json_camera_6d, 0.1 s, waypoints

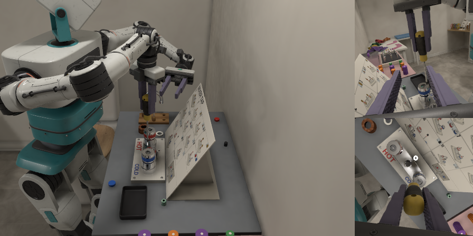R -107 -36 1105, -3 85 53, 73 38 -57, 32. L -32 -98 1229, -29 61 -74, -96 -18 23, 52. Base. Camera 840, 3 -85 -53
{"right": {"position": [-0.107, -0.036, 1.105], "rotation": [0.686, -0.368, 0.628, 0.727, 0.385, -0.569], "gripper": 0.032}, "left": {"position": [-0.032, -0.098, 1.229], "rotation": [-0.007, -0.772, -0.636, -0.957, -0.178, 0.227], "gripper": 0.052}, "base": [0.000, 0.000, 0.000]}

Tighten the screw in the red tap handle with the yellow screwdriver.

{"right": {"position": [-0.106, -0.056, 1.128], "rotation": [0.023, -0.536, 0.844, 0.999, 0.036, -0.004], "gripper": 0.000}, "left": {"position": [-0.033, -0.097, 1.228], "rotation": [-0.012, -0.768, -0.640, -0.955, -0.182, 0.236], "gripper": 0.052}, "base": [0.000, 0.000, 0.000]}
